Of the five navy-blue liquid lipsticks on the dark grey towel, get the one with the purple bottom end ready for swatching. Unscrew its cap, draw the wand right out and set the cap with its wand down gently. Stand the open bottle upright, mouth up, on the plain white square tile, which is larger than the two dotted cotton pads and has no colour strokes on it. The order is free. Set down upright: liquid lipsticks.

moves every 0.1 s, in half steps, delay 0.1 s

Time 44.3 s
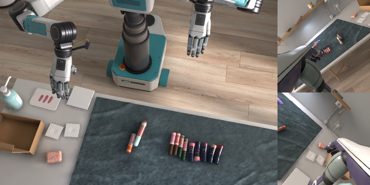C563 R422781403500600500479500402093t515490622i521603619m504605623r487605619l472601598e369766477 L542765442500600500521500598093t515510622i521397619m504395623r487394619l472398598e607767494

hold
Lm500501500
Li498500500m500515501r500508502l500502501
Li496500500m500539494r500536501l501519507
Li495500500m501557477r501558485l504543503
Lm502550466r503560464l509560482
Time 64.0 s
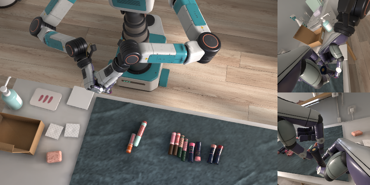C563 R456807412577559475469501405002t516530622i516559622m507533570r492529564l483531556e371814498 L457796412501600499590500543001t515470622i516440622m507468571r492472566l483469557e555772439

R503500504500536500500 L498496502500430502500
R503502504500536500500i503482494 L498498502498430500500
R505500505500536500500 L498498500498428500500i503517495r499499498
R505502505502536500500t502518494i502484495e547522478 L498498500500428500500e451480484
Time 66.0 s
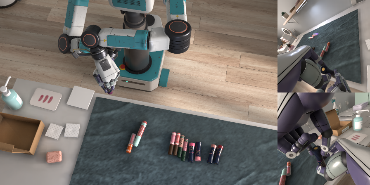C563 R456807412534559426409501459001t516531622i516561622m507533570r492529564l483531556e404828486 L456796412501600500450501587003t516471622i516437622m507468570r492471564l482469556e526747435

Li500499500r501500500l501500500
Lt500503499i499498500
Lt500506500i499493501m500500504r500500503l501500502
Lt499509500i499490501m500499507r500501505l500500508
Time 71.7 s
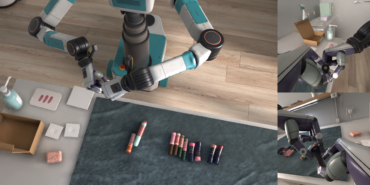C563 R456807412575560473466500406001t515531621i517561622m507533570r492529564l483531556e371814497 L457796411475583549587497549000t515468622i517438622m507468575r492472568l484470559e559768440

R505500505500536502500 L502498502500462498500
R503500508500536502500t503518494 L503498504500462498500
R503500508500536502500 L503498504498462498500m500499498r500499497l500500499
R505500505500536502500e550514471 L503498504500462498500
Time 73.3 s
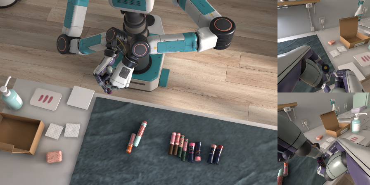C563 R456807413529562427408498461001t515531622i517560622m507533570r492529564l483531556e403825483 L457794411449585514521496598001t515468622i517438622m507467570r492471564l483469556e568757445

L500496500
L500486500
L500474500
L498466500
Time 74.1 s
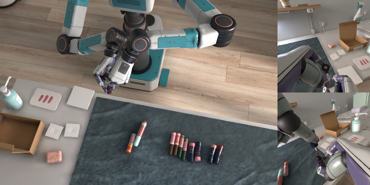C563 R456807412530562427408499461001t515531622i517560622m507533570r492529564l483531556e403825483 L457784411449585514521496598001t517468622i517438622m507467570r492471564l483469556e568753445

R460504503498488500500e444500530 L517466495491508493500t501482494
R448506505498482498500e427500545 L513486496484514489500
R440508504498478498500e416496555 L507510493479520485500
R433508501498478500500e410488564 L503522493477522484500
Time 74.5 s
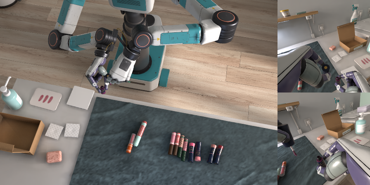C563 R447809413538561430413498451001t515531622i517560622m507533570r492529564l483531556e392825489 L460780409456589510529504596001t516468622i517438622m507467570r492471564l483469556e569749447

R434508503498476500500e411478570 L501522496477522484500
R436508505498478500500e415472572 L501522496477522484500
R438510505498480500500 L501524494475522484500
R446510503498480498500 L501524496475522484500
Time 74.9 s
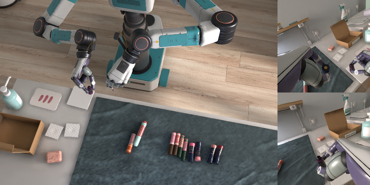C563 R433811414549560437422497437001t515531622i517560622m507533570r492529564l483531556e373820504 L461785407468595500546516587001t516468622i517438622m507467570r492471564l483469556e569750447

R450512503498482498500 L501524496477522484500
R456516502498486500500 L501524496477522484500
R464522502500488500500 L501524496475520484500
R478526502500492500500 L501524496475520484500
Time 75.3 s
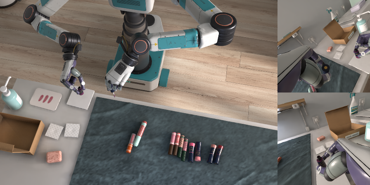C563 R423814415557559443431497428001t515531622i517560622m507533570r492529564l483531556e361813517 L462791406479597486563524574001t516468622i517438622m507467570r492471564l483469556e569752446

R490528502 L501524496477522482500
R498528500t503518494 L501526496477522482500
R500524500e499504506 L501524496477522484500
R500520502500500500500 L502526498477522484500
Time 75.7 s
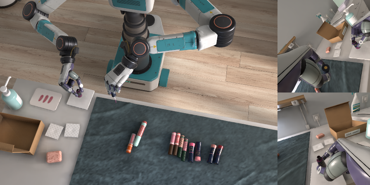C563 R421821415558559444433497426001t515531622i517560622m507533570r492529564l483531556e359813522 L462796404488595470577527557001t516468622i517438622m507467570r492471564l483469556e568753446

R500514500 L504526497475522484500e502500502
L504524497475522484500e502500502
L503524495477522484500
L503528495477522484500
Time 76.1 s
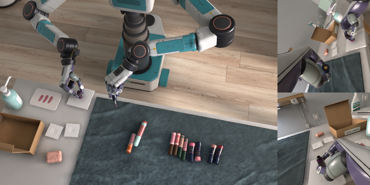C563 R421823415558559444433497426001t516530622i517560622m507533570r492529564l483531556e359813523 L463802403494589454589526538001t516468622i517438622m507467570r492471564l483469556e569754446

L503526495477522484500
L503524495477522484500
L503526495477522484500
L503526495477520484500
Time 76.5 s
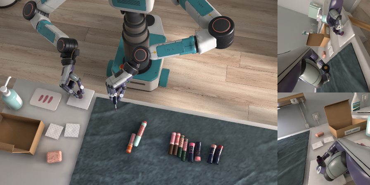C563 R421823415558559445433497426001t516530622i517560622m507533570r492529564l483531556e359813523 L463808401495580440597519517001t516468622i517438622m507467570r492471564l483469556e569756446

L505526495477520486500
L504524497480520487500
L504526497482518487500
L503526495482516487500
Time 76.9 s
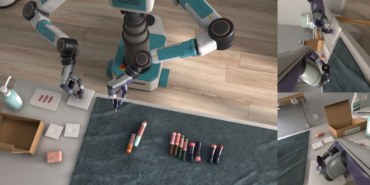C563 R421823415558559445433497426001t516530622i517560622m507533570r492529564l483531556e359813523 L464813399493569428600509500001t516468622i517438622m507467570r492471564l483469556e569759446

L502528498484514489500
L502532498486510492500
L502536498491508493500
L502536500495506497500e495516497
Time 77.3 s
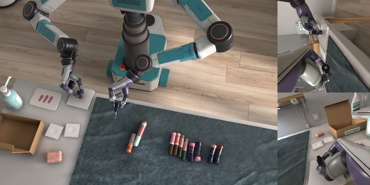C563 R421823415558559444433497426001t516530622i517560622m507533570r492529564l483531556e359813523 L465820398491561421599501490001t516468622i517438622m507467570r492471564l483469556e569763445

L500532502e498518498
L500526500
L500518500
L500512502
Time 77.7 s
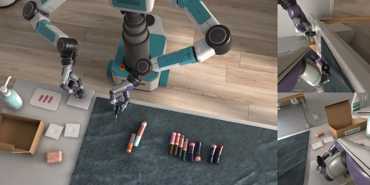C563 R421823415558559444433497426001t516530622i517560622m507533570r492529564l483531556e359813523 L465827398490560421599500488001t516468622i517438622m507467570r492471564l483469556e569767445

L500506502
hold
hold
R500500502
R500504502
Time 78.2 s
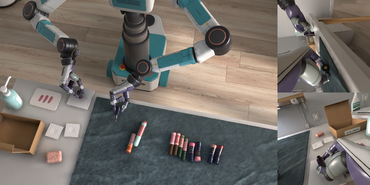C563 R421823415558559444433497426001t516530622i517560622m507533570r492529564l483531556e359813523 L465828398490560421599500488001t516468622i517438622m507467570r492471564l483469556e569769445

R500506500
R500506500
R500506500
R500504500
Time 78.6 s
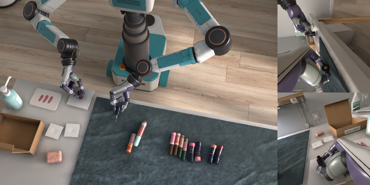C563 R421825415558559444433497426001t516530622i517560622m507533570r492529564l483531556e360814523 L465828398490560421599500488001t516468622i517438622m507467570r492471564l483469556e569769445

R500504502
R500504502
R500504500
R500506500
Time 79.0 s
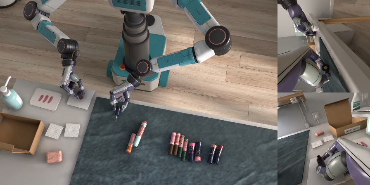C563 R421825415558559444433497426001t517530622i517560622m507533570r492529564l483531556e360814524 L465828398490560421599500488001t516468622i517438622m507467570r492471564l483469556e569769445

hold
R500506500
hold
R500500500500500500500
hold
R500500500
hold
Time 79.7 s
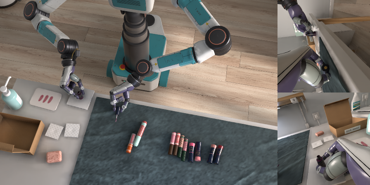C563 R421825415558559444433496426001t517530622i517560622m507533570r492529564l483531556e360814524 L465828398490560421599500488001t516468622i517438622m507467570r492471564l483469556e569769445

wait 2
Rt501516494i502485495 Lt501485495i501514496
Rt500507498i500494498r500500499 Lt500494498i500506499
Rt500499500i500501500r500500501 Lt500501500i501500500r500500501l500500501
Rr499500500 Li501500500r500500501l499500500
Rt500499500r500500499 Lt500501500i500499500r500500499l500500499
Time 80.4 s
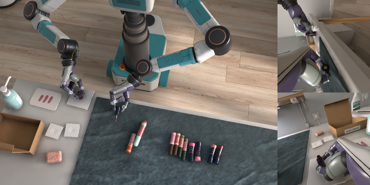C563 R421825415558559444433496426003t517530622i516561622m507533570r492529564l483531556e360814524 L465828398490560421599500488002t516469622i516437622m507467570r492471564l483469556e569769445

Ri500501500r500500499 Li500499500r500500499l501500500
Rt500498500i500502501 Lt500502500i500498500l501500500
Rt499494500i499507501m500500503r500500503l500500502 Lt500506499i500494500m500500503r500500503l500500502
Rt499491500i499510501m500500506r499501507l500500505 Lt500509500i499490500m500500506l500500508
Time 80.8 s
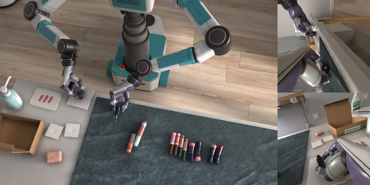C563 R421826415558559444433496426005t517528622i517563622m507533570r492529564l483531557e360814524 L465828398490560421599500488004t516471622i516436623m507467570r493471564l483469556e569769445

Rt499490499i499512500m500502511r499501505l500501510 Lt500510500i499489500m500498511r499499509l500500506
Rt499495500m500502507l500501507 Lt499507500m500498507l500499509
Rt499498500m500501503r500501503 Lt499503500m500499504r499499504l500499505
Rm499501503r500501503l500501502 Lm500499503r500499503
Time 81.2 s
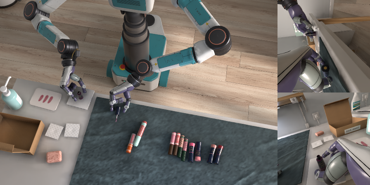C563 R421826415558559444433496426022t516518622i516575623m507534580r492530571l482531564e360814524 L465828398490560421599500488021t516481622i516424623m507466580r492471572l483469563e569769445

Rr500501503l500501502 Lr500499503l500499502
Rm500501503r500501503l500501502 Lm500499503r500499503l500499502
Rm500501503r500501503l500501502 Lm500499503l500499504
Rm500501503r500500503l500500505 Lm500499503
